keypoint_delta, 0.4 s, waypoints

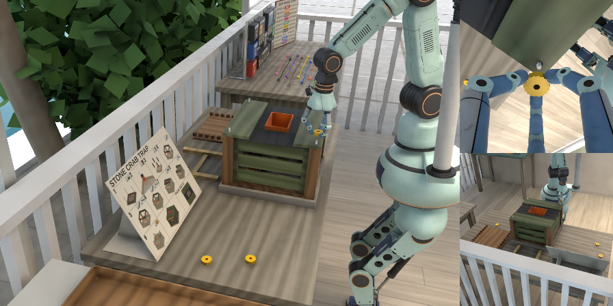R 323 641 1378, 0 100 0, 99 0 -13, 26, tips 0 -20 145, 18 10 146, -19 11 146. Base. Camera 951, 1 47 88, 100 -3 0

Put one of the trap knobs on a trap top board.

R501518508517501498488501504t500511495i485492492m517491491 B500500500
